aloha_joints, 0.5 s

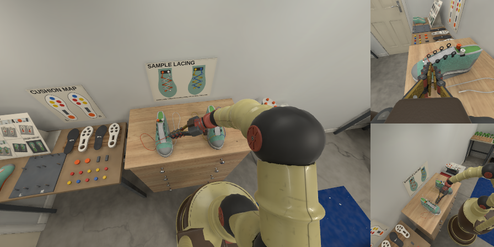R joints 6 -21 67 98 69 62 -137, 449 192 1057, 12 82 -56, 99 -15 -1, 3. Torso joints 252. Camera 43 188 1733, 57 -9 -82, -16 -99 1
[0.106, -0.373, 1.162, 1.708, 1.210, 1.085, -2.385, 0.02, 0.252]

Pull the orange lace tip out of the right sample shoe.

[0.122, -0.367, 1.156, 1.702, 1.192, 1.096, -2.381, 0.00, 0.252]
